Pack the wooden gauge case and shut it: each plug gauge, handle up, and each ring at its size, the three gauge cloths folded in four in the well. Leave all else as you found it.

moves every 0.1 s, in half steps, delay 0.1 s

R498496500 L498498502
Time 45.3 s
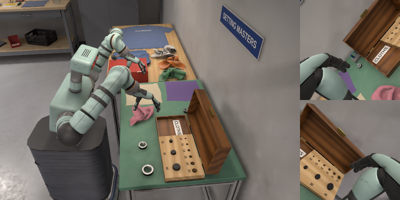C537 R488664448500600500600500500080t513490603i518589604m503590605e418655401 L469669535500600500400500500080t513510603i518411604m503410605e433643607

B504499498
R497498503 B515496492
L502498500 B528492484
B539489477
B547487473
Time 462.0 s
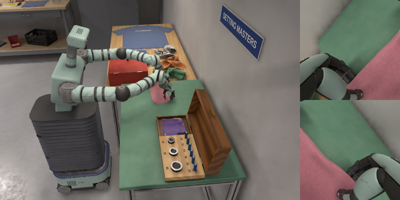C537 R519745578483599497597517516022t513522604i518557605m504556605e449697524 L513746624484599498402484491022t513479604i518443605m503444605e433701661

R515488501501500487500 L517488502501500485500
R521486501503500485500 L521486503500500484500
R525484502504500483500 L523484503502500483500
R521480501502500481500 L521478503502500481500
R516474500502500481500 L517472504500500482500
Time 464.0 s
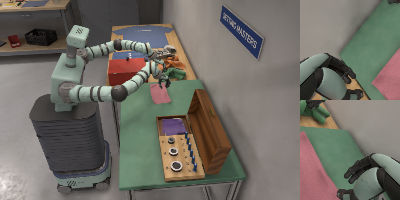C537 R510725583501600500589499545022t513522604i518557605m504557605e446688511 L504723633502600500400502502022t513479604i518443605m503444605e423690682

R476492503498492502500 L477488507500504502500
R484494504498494502500 L485492506
R492496502
hold
hold
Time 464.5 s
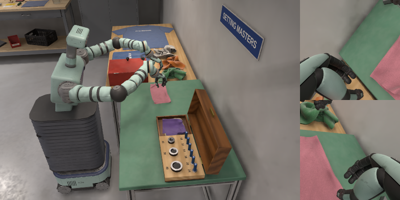C537 R506724584500600499586500551022t513522604i518557605m504557605e446687510 L501722635501600500400501505022t513479604i518443605m503444605e422690685

hold
R496496499 L496496499
Rt500497500i500503500m500504499 Lt500503500i500497500m500496500
R497500503500494500500t500491500i500509500m500509499 L494494501t500508500i500491500m500491500
R497502505502488500500t500487500i500513500m500514500 L492494502t500508500
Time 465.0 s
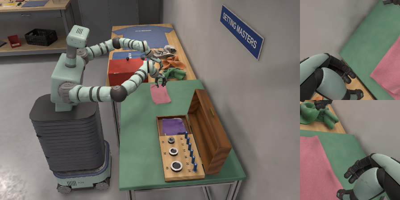C537 R506724584500600499585501553028t513519604i518560605m504560605e446688510 L500721635501600501400501504028t513481604i518440605m503440605e421689685

R497504507502482500500t500489500 L488492503
R496506511500476500500 L486490503
R495510513500472500500m500502500 L485488506
R495512513500468500500 L483488506
R497510513500468500500 L483488506
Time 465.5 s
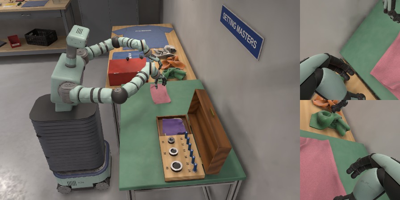C537 R505727588500600500570501571049t513508604i518570605m503571605e447692511 L497720636501600501400501504039t513487604i518434605m503435605e419688688

R495510513502468500500 L483488506
R495510513502468500500 L483488506
R495512513500468500500 L482488504
R497512513500468500500 L483488506
R495512513502468500500 L483488506
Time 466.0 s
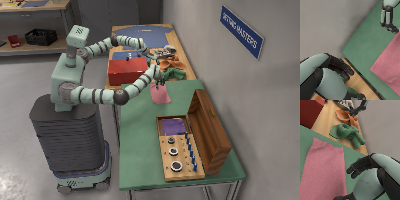C537 R505731592499600500544500590049t513508604i518570605m503571605e448698516 L493717638501600500400501504039t513487604i518434605m503435605e416687691

R495512513502470498500 L482490504
R495510513500470498500 L483488506
R495510513500468500500 L483488506
R495510513500468500500 L483488506
R497514513500468500500 L483488506
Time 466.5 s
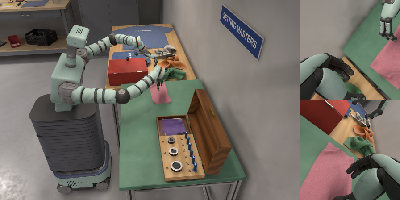C537 R504735596500600501515500599049t513508604i518570605m503571605e448702525 L489715640501600500400501504039t513487604i518434605m503435605e413685693

R496516511500470500500 L482488504
R494522510500476498500 L482488504
R494526508500482498500 L483488506
R495528505500486500500 L484488504
R497528505500488500500 L486490503
